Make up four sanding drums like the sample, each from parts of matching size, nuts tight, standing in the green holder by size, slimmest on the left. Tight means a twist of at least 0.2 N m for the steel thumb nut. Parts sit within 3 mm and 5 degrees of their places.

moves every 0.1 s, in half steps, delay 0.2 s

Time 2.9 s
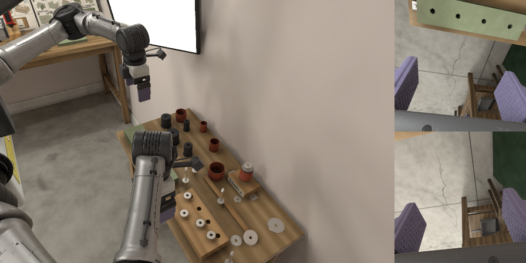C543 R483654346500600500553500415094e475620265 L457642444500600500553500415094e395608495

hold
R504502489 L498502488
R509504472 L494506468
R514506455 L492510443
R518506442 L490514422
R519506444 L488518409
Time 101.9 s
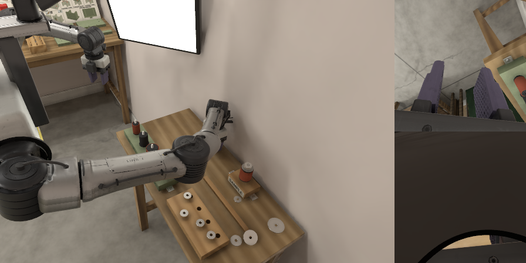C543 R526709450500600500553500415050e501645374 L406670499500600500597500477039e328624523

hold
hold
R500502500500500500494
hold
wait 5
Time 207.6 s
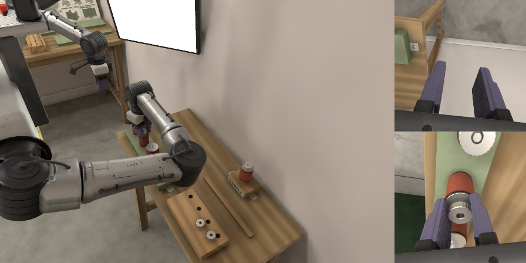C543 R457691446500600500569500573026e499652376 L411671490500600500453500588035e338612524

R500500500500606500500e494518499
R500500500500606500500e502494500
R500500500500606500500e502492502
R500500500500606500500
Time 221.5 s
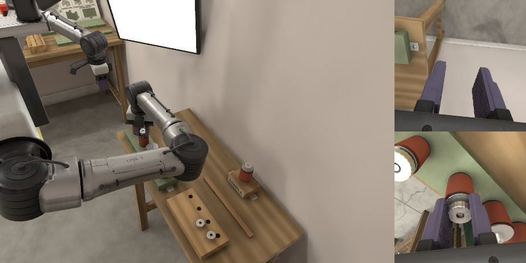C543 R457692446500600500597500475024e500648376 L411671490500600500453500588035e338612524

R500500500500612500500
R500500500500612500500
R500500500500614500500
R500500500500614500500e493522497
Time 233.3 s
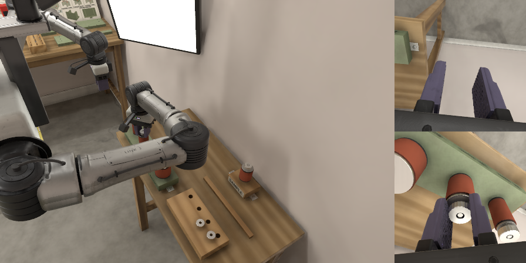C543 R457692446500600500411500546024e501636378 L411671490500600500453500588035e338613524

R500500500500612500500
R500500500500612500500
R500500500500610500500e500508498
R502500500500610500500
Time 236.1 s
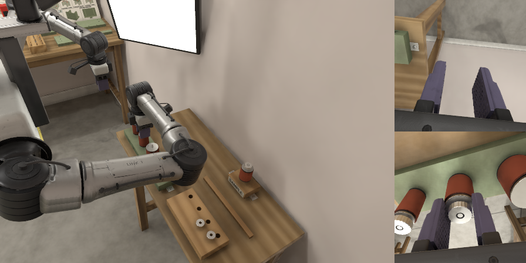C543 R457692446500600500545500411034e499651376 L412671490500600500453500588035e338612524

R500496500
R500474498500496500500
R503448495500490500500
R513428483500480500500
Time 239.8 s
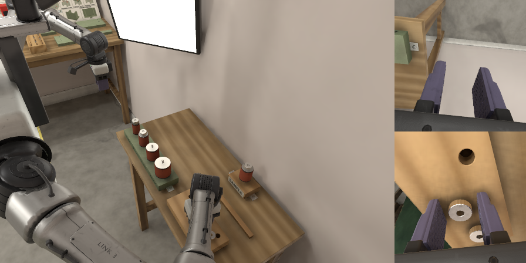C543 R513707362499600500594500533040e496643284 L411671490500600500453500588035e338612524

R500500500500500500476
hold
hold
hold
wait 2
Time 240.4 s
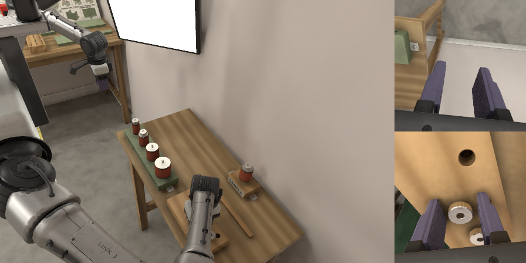C543 R513707362500600500594500533040e496643284 L411671490500600500453500588035e338612524

hold
hold
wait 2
R500474500500496500500
R499446504500490500500
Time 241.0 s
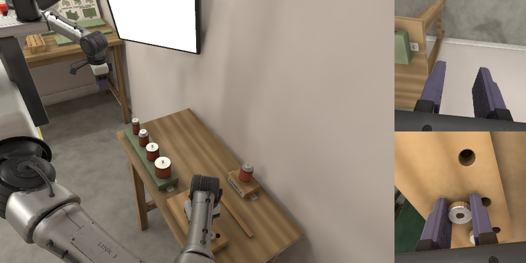C543 R513707362500600500594500533025e496643284 L411671490500600500453500588035e338612524

R491424516500480498500
R479416530500470500500
R468420550500464500500
R458432564500462500500
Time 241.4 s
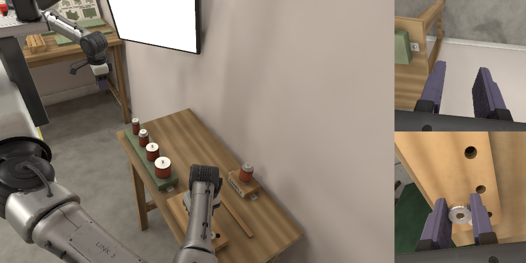C543 R511695364501600500590499543025e497640283 L412671490500600500453500588035e338612524

R448450576500460500500
R445466583498462500500e539496583
R442480587498462500500e537498597
R440486588500462502500
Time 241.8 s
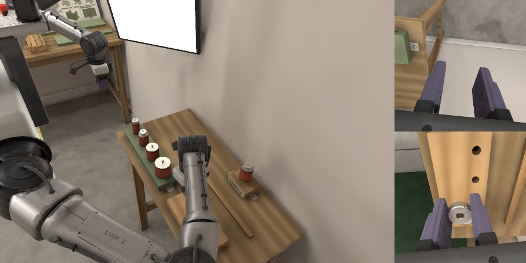C543 R502682378500600500575500567025e503638294 L412671490500600500453500588035e338612524

R440494588500462502500
R442498587502464500500
R440502588502464500500
R440504588500462500500
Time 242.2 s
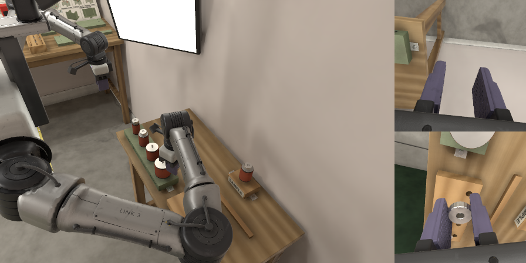C543 R490680397500600499553501585025e510639315 L412671490500600500453500588035e338612524

R440506588500462500500
R442510587500464500500e492504607
R447516578500466500500e488506593
R453522569502468500500e484512580
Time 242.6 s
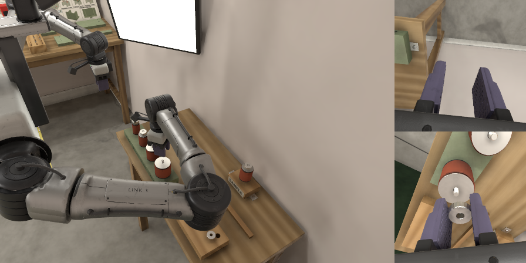C543 R477681415500600499528500596025e511641339 L412671490500600500453500588035e338612524

R466528549502474502500e485514555
R480528528500482502500e489512532
R492518512500492500500e494512513
Re498506502
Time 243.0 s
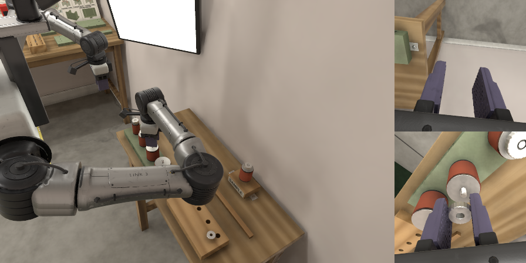C543 R469686428500600500507500600025e508643356 L411671490500600500453500588035e338612524

R500500500
hold
R500500500500496500500
R500500500500474500500
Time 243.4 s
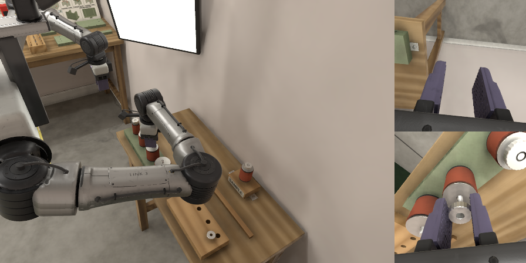C543 R468688429500600500505500600025e507645358 L411671490500600500453500588035e338612524

R500500500500452500500
R500498500500442500500
R502500500500444500500
R500504500500464500500
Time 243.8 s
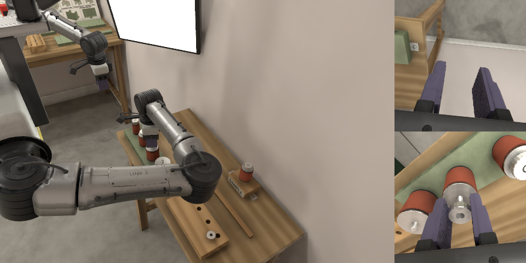C543 R468688429500600500477500597025e508643358 L411671490500600500453500588035e338612524

R500508500
R500510500
R500512500
R500514500
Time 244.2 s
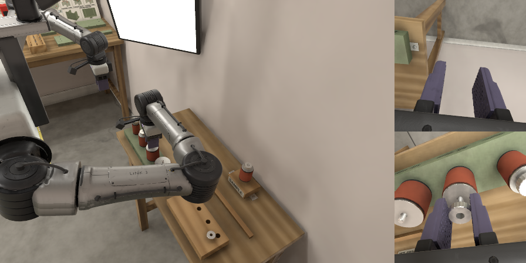C543 R468689429500600500461500592025e508643358 L411671490500600500453500588035e338612524

R500512500500508500500
R500506500500544500500
R500502500500582500500
R500502500500602500500
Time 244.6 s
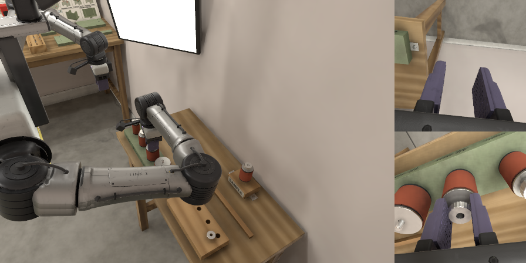C543 R468691429500600500467500594025e507645358 L411671490500600500453500588035e338612524

R500502500500606500500
R500502500500608500500e498514498
R500502500500608500500
R500502500500606500500
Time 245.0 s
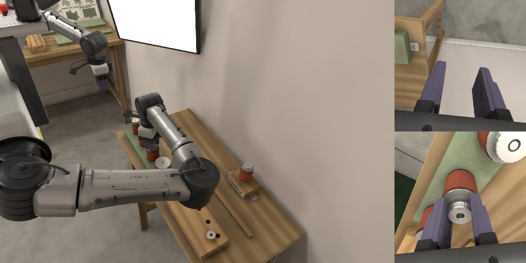C543 R468691429500600500548500588025e507649357 L411671490500600500453500588035e338612524

R500502500500606500500
R500502500500606500500
R500502500500608500500
R500502500500608500500
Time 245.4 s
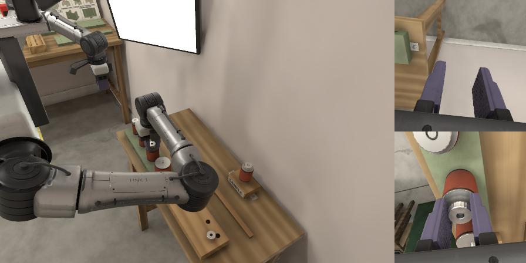C543 R468691429500600500592500538025e506652357 L411671490500600500453500588035e338612524

R500502500500606500500
R500502500500606500500e502496498
R500502500500606500500e504488499
R500502500500608500500
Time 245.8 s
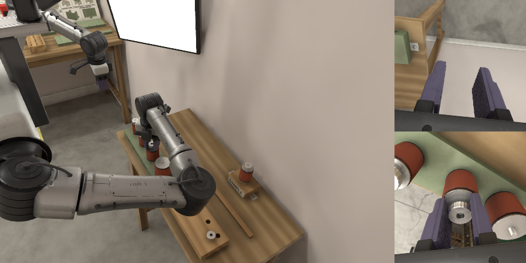C543 R468691429500600500593500462025e504657357 L411671490500600500453500588035e338613524

R500502500500608500500e500500500
R500502500500606500500e502492500
R500502500500606500500
R500502500500608500500 L500500500
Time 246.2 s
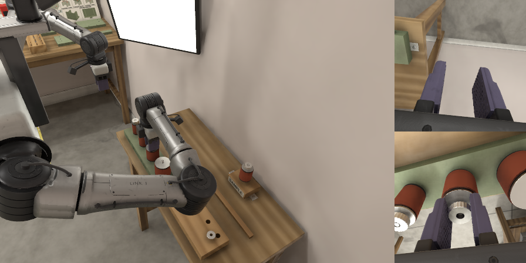C543 R468691429500600500530500404025e505655357 L412671490500600500453500588035e338612524

R500502500500606500500e492524499
R500502500500606500500
R500502500500600500500
R500502500500564500500
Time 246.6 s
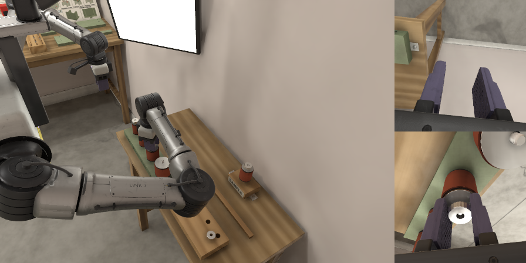C543 R468691429500600500454500411025e503660357 L412671490500600500453500588035e338612524

R500502500500524500500
hold
hold
R500502500500500500510
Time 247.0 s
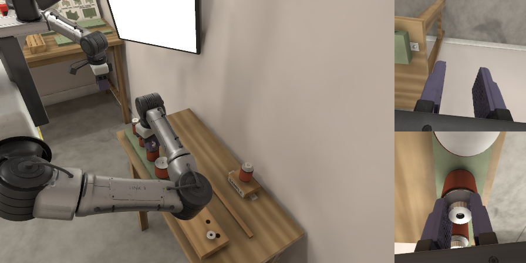C543 R468691429500600500431500428025e502662357 L412671490500600500453500588035e338612524

R500502500500500500508
hold
hold
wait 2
R500500500500474500500
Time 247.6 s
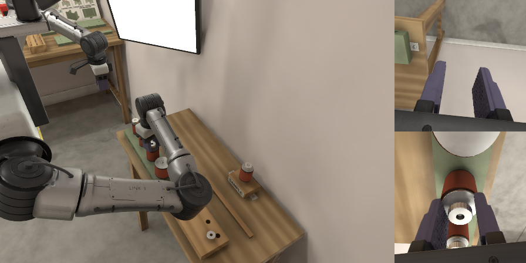C543 R468692429500600500430500428033e502662357 L412671490500600500453500588035e338612524

R500500500500430500500e509476503
R500500500500400500500
R500498500500390500500
R500498500500388500500
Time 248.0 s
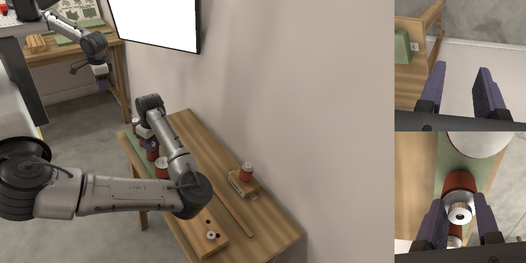C543 R468692429500600500449500414033e503660357 L411671490500600500453500588035e338612524

R500500500500388500500
R500500500500388500500
R500500500500386500500e508472501
R500500500500388500500
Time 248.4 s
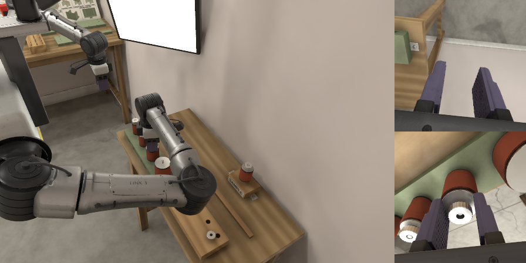C543 R468691429500600500527500404033e505655357 L412671490500600500453500588035e338612524

R500500500500388500500
R500500500500386500500
R500500500500388500500
R500498502500388500500
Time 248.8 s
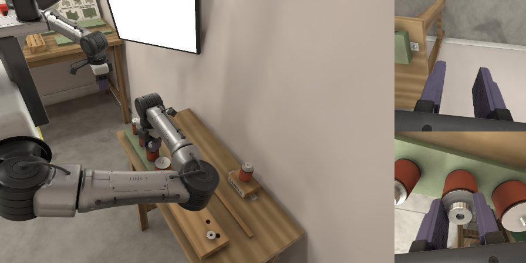C543 R468692429500600500593500464033e507649357 L412671490500600500453500588035e338612524

R500500500500386500500
R500500500500388500500e505474503
R500500500500388500500
R500498500500388500500
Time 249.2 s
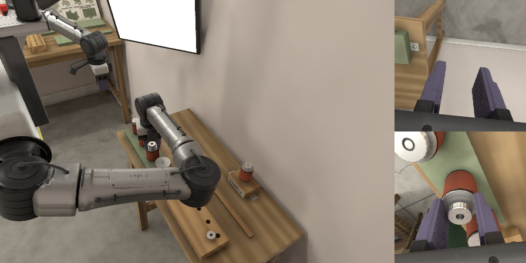C543 R468692429500600500590500544033e507645357 L412671490500600500453500588035e338612524

R500498500500388500500
R500500500500388500500
R500500500500388500500
R500500500500386500500
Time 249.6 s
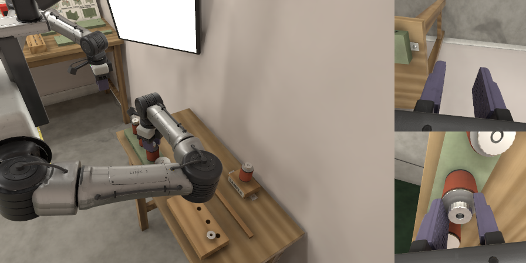C543 R468691429500600500538500592033e508642358 L412671490500600500453500588035e338612524

R500500500500386500500
R500500500500388500500
R500500500500388500500e502480502
R500500500500388500500
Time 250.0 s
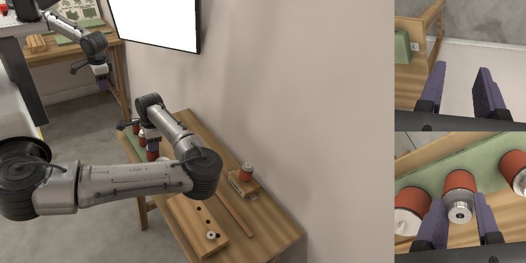C543 R468691429500600500457500590033e508640358 L412671490500600500453500588035e338612524

R500498500500388500500
R500500500500388500500
R500500500500388500500
R500500500500410500483
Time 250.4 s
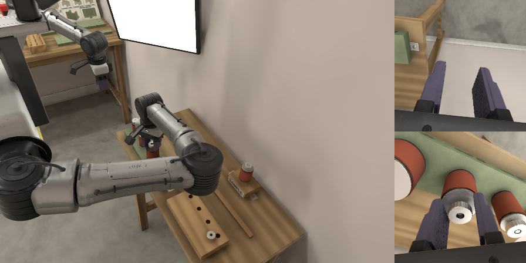C543 R468691429500600500405500531033e508636359 L412671490500600500453500588035e338612524

R500498500500450500500
R500500500500506500500
R500500500500564500500e500502500
R500500500500602500500
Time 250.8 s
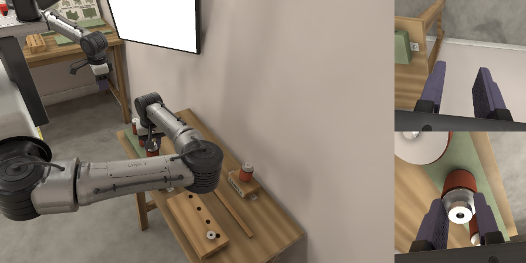C543 R468691429500600500405500469030e508635359 L412671490500600500453500588035e338612524

R500500500500614500500
R500500500500614500500
R500500500500614500500
R500500500500614500500e500510498
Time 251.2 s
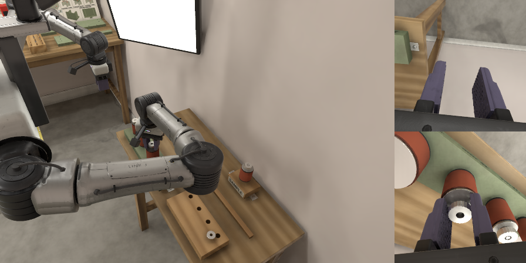C543 R468691429500600500405500530026e508636359 L412671490500600500453500588035e338612524

R500500500500614500500
R500500500500614500500
R500500500500614500500
R500500500500614500500
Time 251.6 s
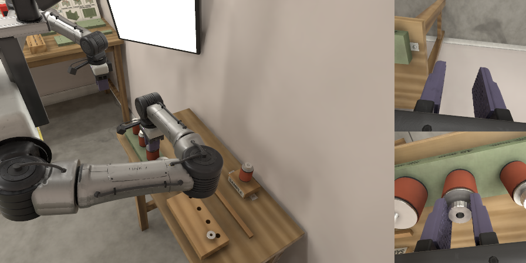C543 R468691429500600500458500591026e508639358 L412671490500600500453500588035e338612524

R500500500500614500500e498512498
R500500500500614500500
R500500500500614500500
R500500500500614500500
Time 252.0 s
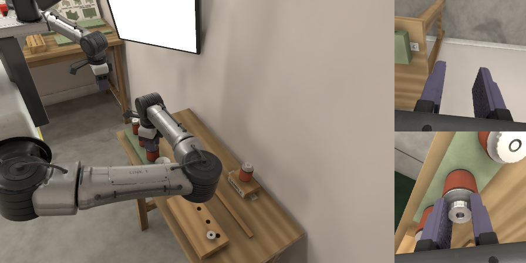C543 R468691429500600500549500587026e508643358 L412671490500600500453500588035e338612524

R500500500500614500500
R500500500500614500500e496516501
R500500502500614500500
R500500502500614500500
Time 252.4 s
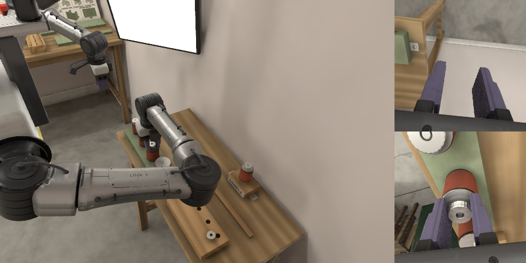C543 R468691429500600500597500523026e507647357 L411671490500600500453500588035e338612524

R500500500500614500500
R500500500500614500500e494518501
R500500500500614500500
R500500500500614500500
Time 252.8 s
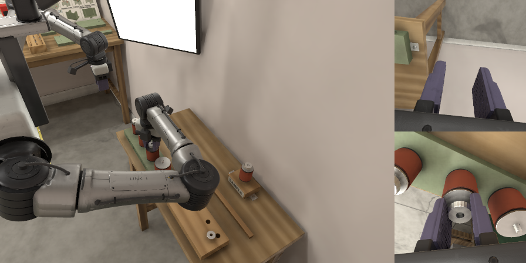C543 R468691429500600500588500452026e506651357 L411671490500600500453500588035e338612524

R500500500500614500500
R500500500500614500500e494518501
R500500500500614500500
R502500500500614500510
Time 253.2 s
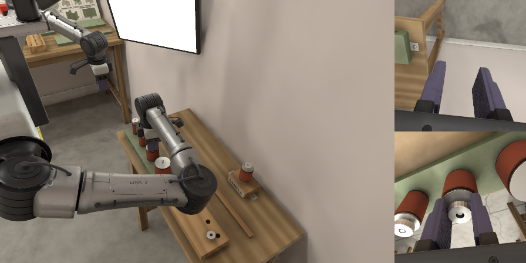C543 R468691429500600500523500403026e505656357 L412671490500600500453500588035e338612524

R500500500500614500508
R500500500500590500500
R500500500500544500500
hold
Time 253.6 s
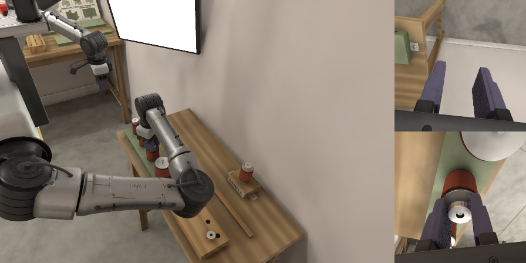C543 R468691429500600500443500418026e503661357 L411671490500600500453500588035e338612524

hold
hold
hold
R500500500500454500500
R500500500500408500500e510472500
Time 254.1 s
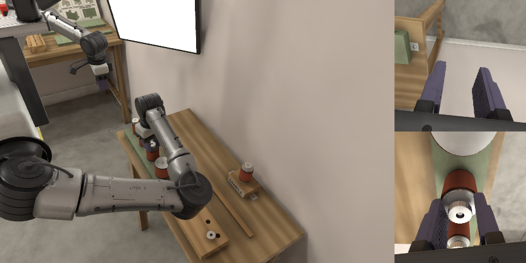C543 R468692429500600500429500430034e502662357 L412671490500600500453500588035e338612524

R502500500500388500500
R502500500500386500500
R500500500500386500500
R500500500500388500500
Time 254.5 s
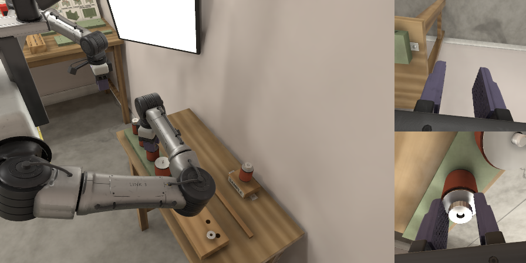C543 R468692429500600500484500401034e504658357 L412671490500600500453500588035e338612524

R500500500498388500500
R500500500498388500500e509472503
R500500500500386500500
R500498500500386500500
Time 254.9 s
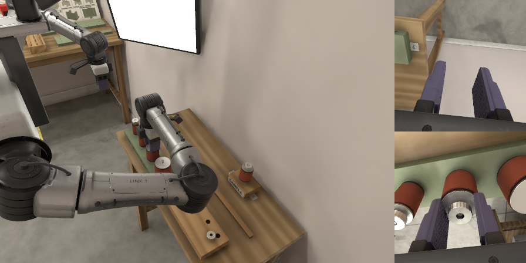C543 R468692429500600500562500421034e505653357 L412671490500600500453500588035e338612524

R500500500500386500500
R500500500500388500500
R500500500500386500500
R500498500500386500500
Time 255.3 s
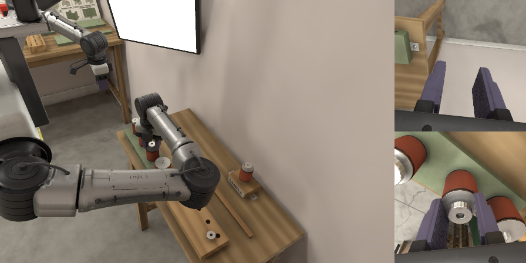C543 R468692429500600500600500493034e507649357 L412671490500600500453500588035e338612524

R500500500500386500500e504476501
R500500500500388500500
R500498500500388500500
R500500500500388500500
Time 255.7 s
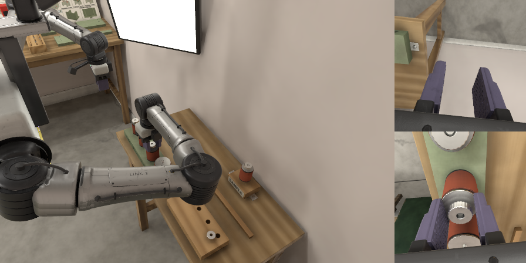C543 R468692429500600500573500569034e508645358 L412671490500600500453500588035e338612524

R500500500500386500500
R500500500500386500500
R500500500500386500500
R500500500500386500500e501478506
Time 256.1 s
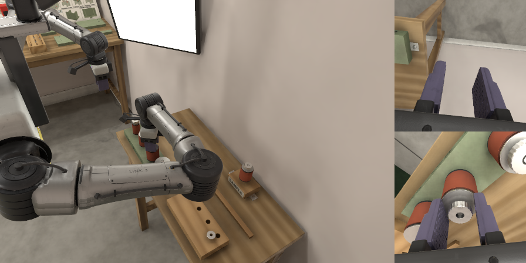C543 R468692429500600500499500600034e508641358 L412671490500600500453500588035e338612524

R500500500500386500500
R500500500500388500500
R500500500500388500500
R500500500500386500500
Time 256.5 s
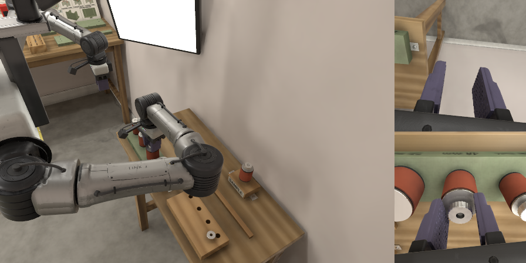C543 R468692429500600500425500566034e508638359 L412671490500600500453500588035e338612524

R500500500500386500500
R500500500500394500482
R500500500500430500500
R500500500500468500500
